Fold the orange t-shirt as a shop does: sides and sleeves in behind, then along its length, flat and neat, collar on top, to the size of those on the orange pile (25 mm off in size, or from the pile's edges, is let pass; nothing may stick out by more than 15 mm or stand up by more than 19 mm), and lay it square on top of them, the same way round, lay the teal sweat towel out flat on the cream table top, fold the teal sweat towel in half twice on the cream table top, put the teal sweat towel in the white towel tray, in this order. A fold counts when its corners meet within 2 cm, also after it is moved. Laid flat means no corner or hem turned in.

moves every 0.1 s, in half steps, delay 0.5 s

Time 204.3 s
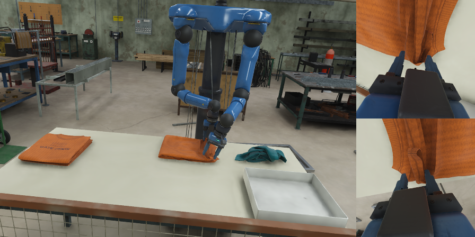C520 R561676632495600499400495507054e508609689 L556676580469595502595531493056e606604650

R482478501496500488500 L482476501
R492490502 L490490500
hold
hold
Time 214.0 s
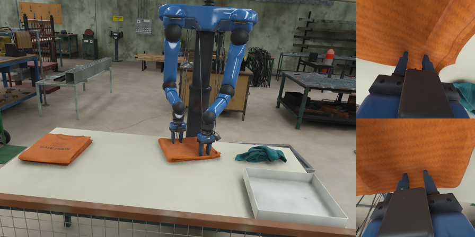C520 R510682630500600500405500468040e492609707 L551682594499600500587501548040e586603663

R490502490500478502500 L511502530502478500500
R490502488500478500500 L511502532502478500500
R492502490500478500500 L509502530500480500500
R496502494500486500500 L505502520500488500500
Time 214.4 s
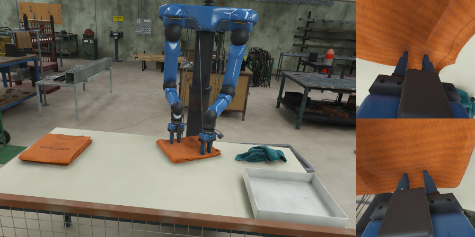C520 R507682628500600500413500451040e493609705 L554682599500600500577500563040e589606670

hold
L502502502502498498500
hold
hold
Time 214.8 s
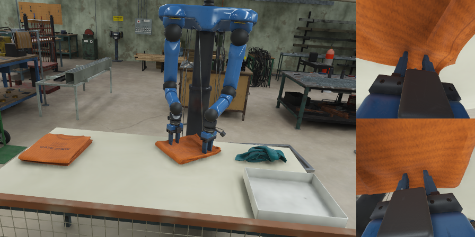C520 R505682626500600500422500438040e493609703 L556682605499600500566501575040e592607676

L500502502
hold
hold
hold
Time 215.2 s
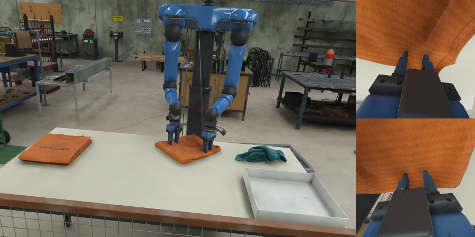C520 R505682625500600500424500435040e493609703 L557682607500600500563500578040e593608677

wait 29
R496502494500490500500 L504502514500492500500
R494502490500480500500 L507502526500482500500
R496502490500478500500 L507504534502478500500
R496502490500478500500 L505502534502478500500
R496502488500478500500 L505502534500478500500
